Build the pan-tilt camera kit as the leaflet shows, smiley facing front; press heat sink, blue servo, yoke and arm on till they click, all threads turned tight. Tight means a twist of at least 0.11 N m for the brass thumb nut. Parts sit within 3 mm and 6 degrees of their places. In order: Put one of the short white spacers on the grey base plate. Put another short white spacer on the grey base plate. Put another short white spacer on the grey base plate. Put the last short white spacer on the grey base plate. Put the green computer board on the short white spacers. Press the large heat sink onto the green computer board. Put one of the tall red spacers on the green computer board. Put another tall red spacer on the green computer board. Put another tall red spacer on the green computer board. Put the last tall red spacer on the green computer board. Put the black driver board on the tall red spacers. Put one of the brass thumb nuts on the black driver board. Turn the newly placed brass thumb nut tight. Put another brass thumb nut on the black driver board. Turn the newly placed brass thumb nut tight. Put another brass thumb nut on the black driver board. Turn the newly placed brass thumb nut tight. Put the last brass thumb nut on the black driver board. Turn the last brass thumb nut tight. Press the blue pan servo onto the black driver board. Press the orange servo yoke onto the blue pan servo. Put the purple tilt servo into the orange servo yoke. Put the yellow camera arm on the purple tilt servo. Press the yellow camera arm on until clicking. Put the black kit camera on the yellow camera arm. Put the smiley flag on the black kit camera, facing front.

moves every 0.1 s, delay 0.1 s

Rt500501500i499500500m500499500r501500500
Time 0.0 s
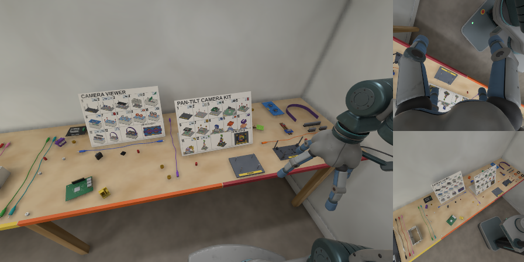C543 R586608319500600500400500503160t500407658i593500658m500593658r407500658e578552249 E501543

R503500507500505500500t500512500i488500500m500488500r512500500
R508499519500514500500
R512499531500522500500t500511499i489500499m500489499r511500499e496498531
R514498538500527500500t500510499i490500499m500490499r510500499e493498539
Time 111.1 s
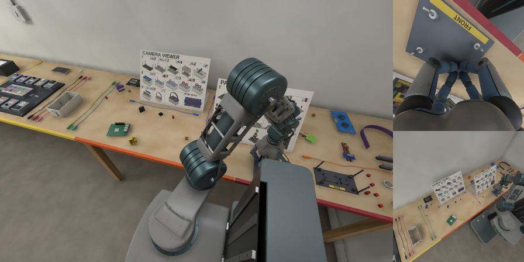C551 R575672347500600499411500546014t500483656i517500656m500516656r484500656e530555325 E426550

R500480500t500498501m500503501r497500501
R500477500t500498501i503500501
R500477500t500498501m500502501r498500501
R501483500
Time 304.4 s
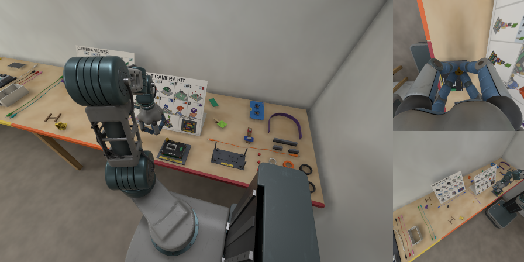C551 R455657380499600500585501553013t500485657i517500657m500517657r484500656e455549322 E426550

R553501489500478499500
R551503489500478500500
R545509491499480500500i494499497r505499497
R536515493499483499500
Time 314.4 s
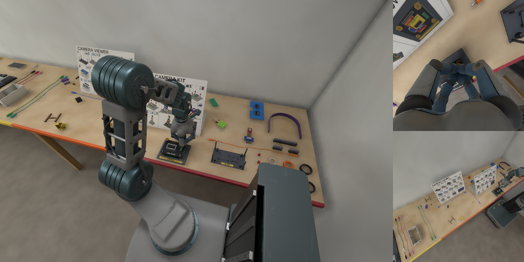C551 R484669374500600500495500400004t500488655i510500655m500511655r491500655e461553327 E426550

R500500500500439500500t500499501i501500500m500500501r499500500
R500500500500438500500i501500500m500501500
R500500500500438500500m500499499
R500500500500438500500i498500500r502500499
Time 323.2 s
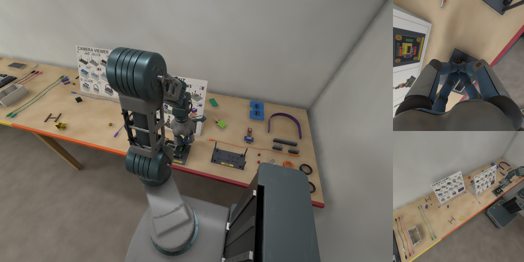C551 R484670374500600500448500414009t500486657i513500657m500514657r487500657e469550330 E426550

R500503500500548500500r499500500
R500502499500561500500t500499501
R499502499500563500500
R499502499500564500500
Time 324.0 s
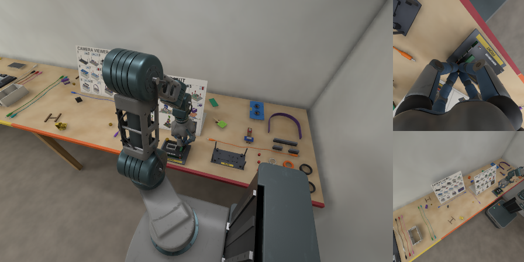C551 R484670374500600500414500551009t500486658i513500657m500514657r486500658e466551330 E426550

R499502500499564500500
R499502500499564500500i502500500m500499500
R499502499500563500500r501500500
R500502499500563500500
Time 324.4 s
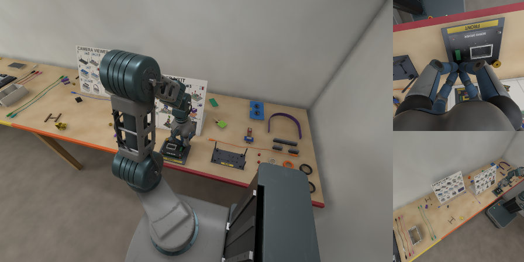C551 R484670374500600500486500599010t500486658i514500658m500514658r485500658e464551330 E426550

R500502499500564500500t500500499
R499502500500564500500
R499502499500563500500r501500499
R499502499500563500500i499500500
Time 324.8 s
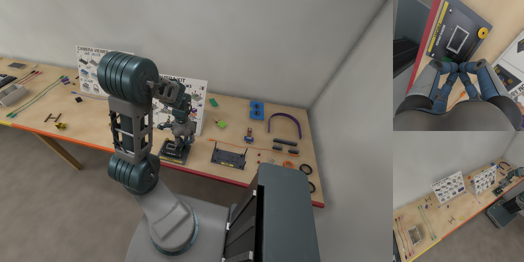C550 R484670374500600500569500572010t500485657i515500657m500514658r485500658e463552330 E426550

R499502499500563500500
R499501499500564500500
R499501499500564501500i499500500
R499502500500563501500i498500500
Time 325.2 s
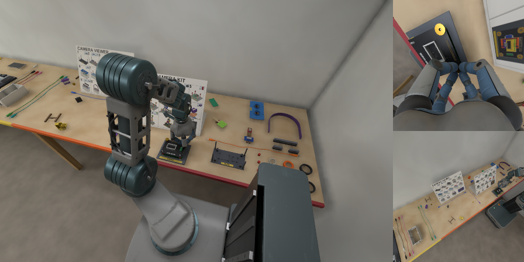C551 R484670374500600500600500491010t500485657i515500658m500514658r486500657e462553329 E426550

R499502500500563500500
R499501499500564500500t500501501r502500500
R499501499500564500500i498500499
R499502499500563500500t500501500
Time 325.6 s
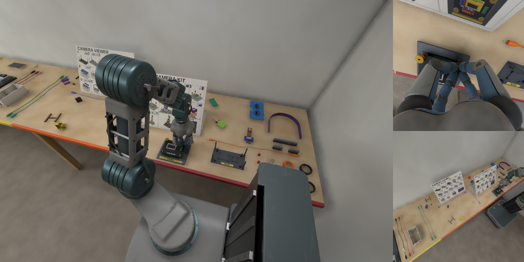C551 R484670374500600500564500423010t500485657i515500658m500514658r486500657e462553329 E426550

R499501500500559500500
R499498500500539500500
R499495499r501500499
R500495499
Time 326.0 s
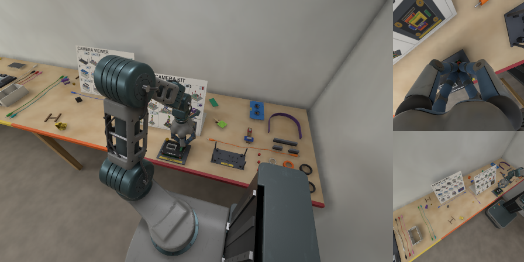C551 R484670374500600500491500400009t500486658i514500658m500514658r487500658e461553328 E426550

Rr499500500
Ri501500500
hold
hold
R500500500500476500500
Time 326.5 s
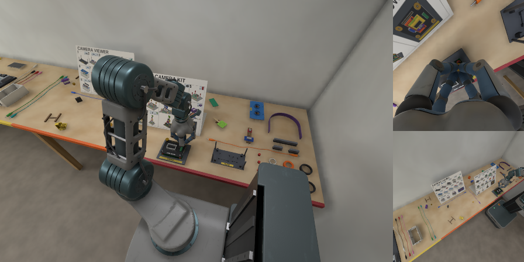C551 R484669374500600500491500400008t500486658i514500657m500514658r486500657e461553327 E426550

R500501500500450500500
R500501500500439500500
R500500500500438500500
R500499500500438500500
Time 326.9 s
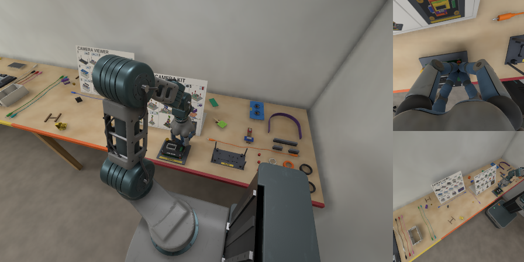C551 R484669374500600500545500411008t500486658i514500657m500514658r486500657e461553328 E426550

R500500500500438500500
R500500500500438500500
R500500500500437500500
R500500500500437500500
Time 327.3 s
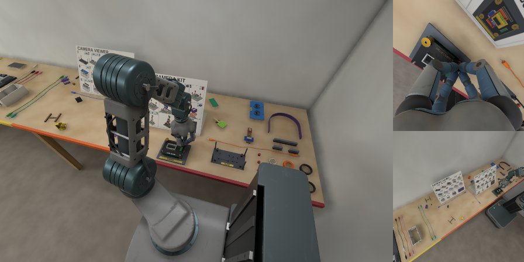C551 R484669374500600500600500491008t500486658i514500657m500514658r486500657e462552328 E426550

R500500500500438500500
R500500500500438500500
R500500501500438500500
R500500500499438500500
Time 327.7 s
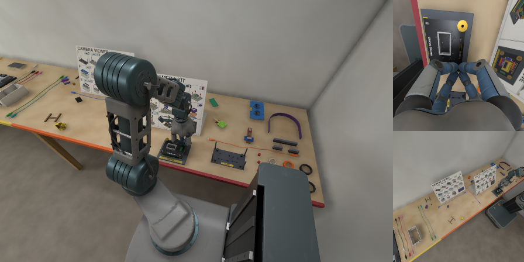C551 R484669374500600501569500573008t500486658i514500657m500514658r486500657e463551328 E426550

R500500500499438500500
R500500500500438500500
R500500500500438500500
R500500500500438500500
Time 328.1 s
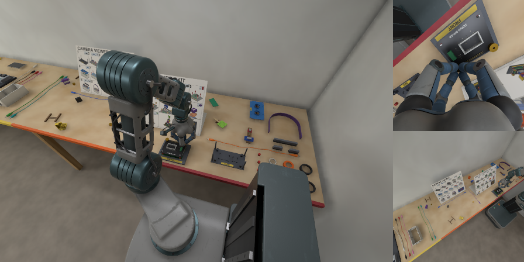C551 R484669374500600500497500600008t500486658i514500657m500514658r486500657e464551329 E426550

R500500500500438500500
R500500500500438500500
R500500500500438500500
R500500500500438500500e501500500
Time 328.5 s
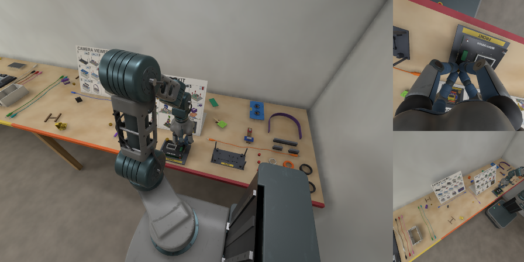C551 R484669374500600500414500551008t500486658i514500657m500514658r486500657e466550329 E426550

R500500499500438500500
R499500499500438500500
R500500500500437500500
R501500501500437500500
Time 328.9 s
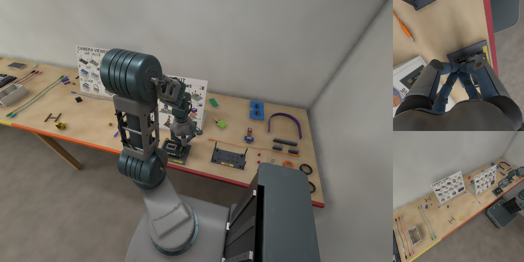C551 R484669374500600500407500464008t500486658i514500657m500514658r486500657e467550329 E426550

R500500500500442500500
R500503500500463500500
R500507500500490500500
R500506500500523500500
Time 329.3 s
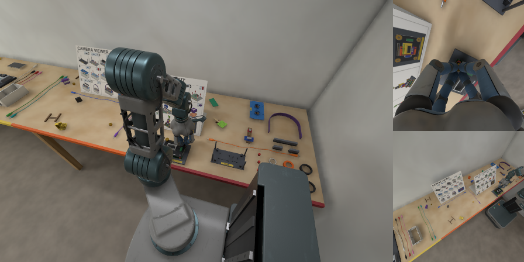C551 R484670374500600500449500414008t500486658i514500657m500514658r486500657e469550330 E426550

R500502499500548500500
R499502499500560500500t500499500m500501500
R500502500500563500500
R500502500500564500500
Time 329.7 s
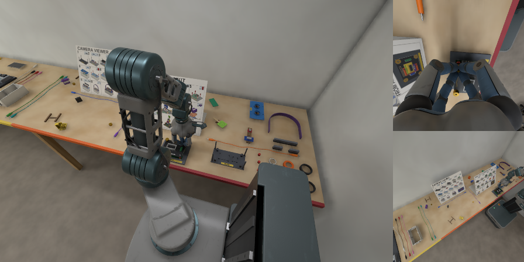C551 R484670374500600500407500464009t500486657i514500657m500514657r486500657e467550330 E426550

R499502499500564500500
R499502499499564500500
R500502499499563500500i500500501
R500502499500563500500t500500501
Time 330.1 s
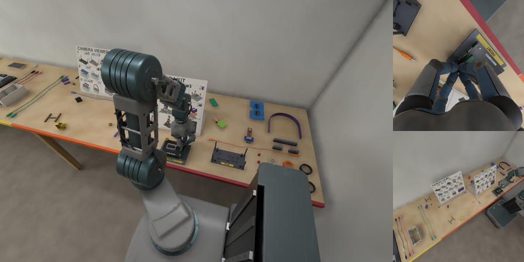C550 R484670374500600500414500551009t500486657i514500657m500514657r486500657e465551330 E426550

R499502499500564500500
R499502499500564501500
R500502500500563501500
R499502499500563500500
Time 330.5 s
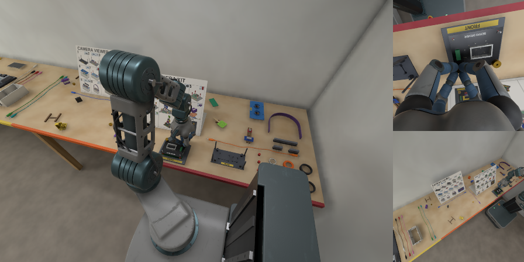C551 R484670374500600500486500599010t500486658i514500658m500515657r486500658e464552330 E426550

R499502499499564500500m500499500
R499502500500564500500
R500502500500563500500t500500499i501500500
R500502499500563500500
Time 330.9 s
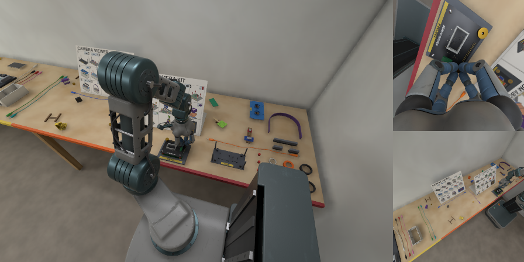C551 R484670374500600500561500579010t500486658i514500658m500515658r485500658e463552330 E426550

R500502499500563500500
R499502499500564500500r501500500
R499502499500564500500t500501500
R499501499500563501500
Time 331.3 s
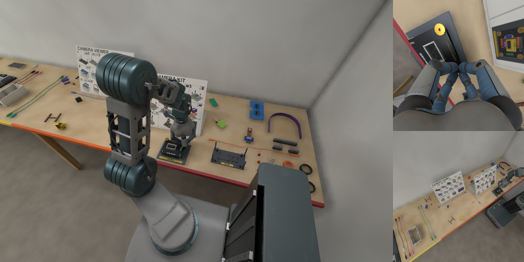C550 R484670374500600500600500491010t500485657i514500658m500514658r486500658e462553329 E426550

R499502500500563501500
R499502500500563500500
R499501499499564500500m500498500
R499502499500564500500
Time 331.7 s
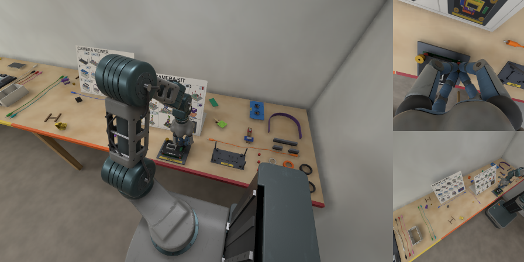C550 R484670374500600500555500417010t500486657i514500658m500515658r486500658e462553329 E426550

R500501500500559500500
R499496500500538500500t500501500
R499493500500516500500m500499499
R500493499
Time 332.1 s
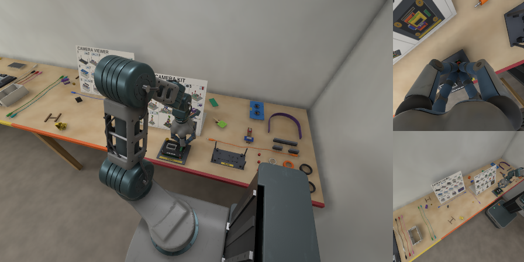C551 R484669374500600500491500400008t500486657i515500658m500513658r486500658e461553327 E426550

Ri499500500m500501500
R500500500t500499500m500501500
hold
hold
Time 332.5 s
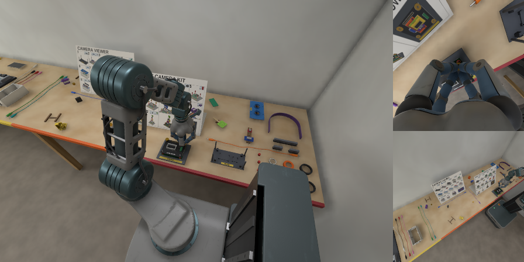C551 R484668374500600500490500401008t500486658i514500658m500513657r486500658e461553327 E426550

R500500500500475500500t500505500i494500500m500495500r505500500
R500499500500450500500
R500499500500439500500t500505500i494500500m500495500r505500500
R500500500500438500500t500506499i494500499m500494499r506500499
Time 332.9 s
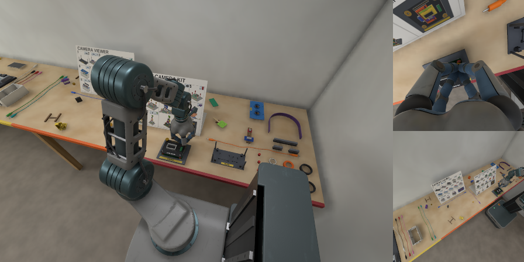C551 R484668374500600500535500406005t500488658i512500659m500512658r488500659e461553327 E426550

R500500500500438500500t500505497i492500496m500493496r507500496
R501500500500438500500t500506497i491500495m500492496r508500496
R501500500500438500500t500506497i491500495m500492496r509500496
R500500500500437500500i491500496
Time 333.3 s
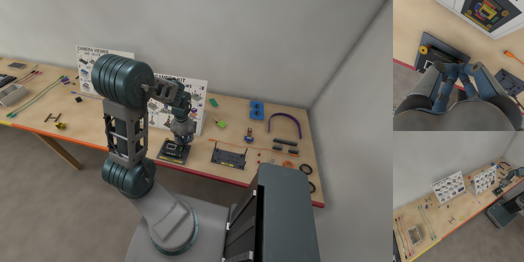C551 R484668374500600500595500468003t500489658i511500659m500511658r489500659e462552327 E426550

R500500500500437500500
R500500500500438500500r508500496
R500500500500438500500i492500496
R500500500500438500500
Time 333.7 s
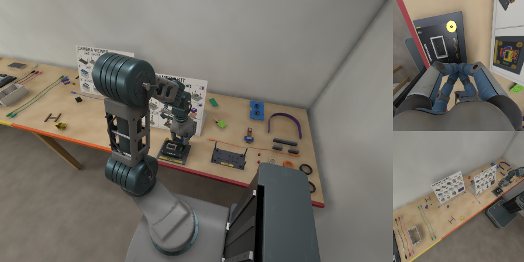C551 R484668374500600500589500545003t500489659i511500659m500511659r489500659e462552328 E426550

R500500500499438500500r507500496
R500500500499438500500t500505497
R500500500500438500500
R500500500500438500500m500493496
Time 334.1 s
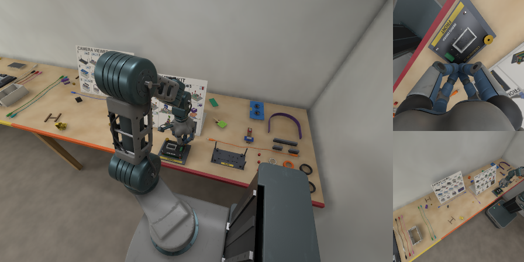C551 R484668374500600500509500600003t500489658i511500659m500511659r489500659e463551328 E426550

R500500500500437500500
R500500500500437500500
R500500500500438500500i493500496
R500500500500438500500
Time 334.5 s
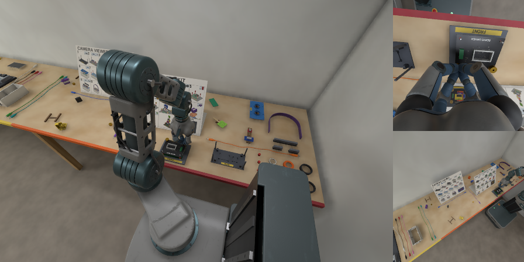C551 R484668374500600500435500576003t500489658i510500659m500511658r489500659e465550328 E426550

R500500500500438500500e501499501
R500500500500438500500t500504497r506500496
R499500499500438500500i493500496
R500500500500438500500t500504498m500494497
